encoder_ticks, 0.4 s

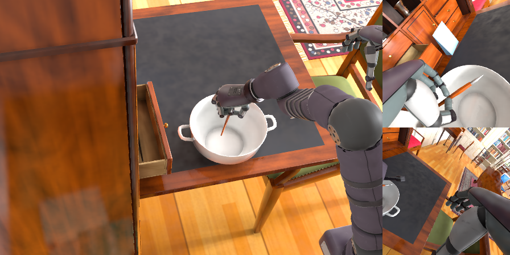R joints -51 18 -8 88 139 -64 -128, 480 94 402, 0 0 -100, 100 0 0, 114, tips 15 -24 137, 21 109 141, 4 109 141, -13 110 136, -28 111 118. L joints -6 16 -16 124 -85 40 115, 567 382 157, 0 1 -100, -55 -83 -1, 0, tips 17 -31 121, 18 -50 122, 7 -38 65, -9 -36 58, -23 -36 52. Torso joints 474. Camera -245 785 1336, 54 -20 -82, -24 -97 7
1473,2247,1963,3050,3635,1325,591,114,15,-24,137,21,109,141,4,109,141,-13,110,136,-28,111,118,1975,2235,1865,3463,1081,2503,3355,0,17,-31,121,18,-50,122,7,-38,65,-9,-36,58,-23,-36,52,474

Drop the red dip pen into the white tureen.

1473,2247,1963,3051,3634,1325,592,114,15,-24,137,21,109,141,4,109,141,-13,110,136,-28,111,118,1990,2266,1850,3485,994,2464,3437,0,17,-35,120,18,-46,120,7,-38,65,-9,-36,58,-23,-36,52,474
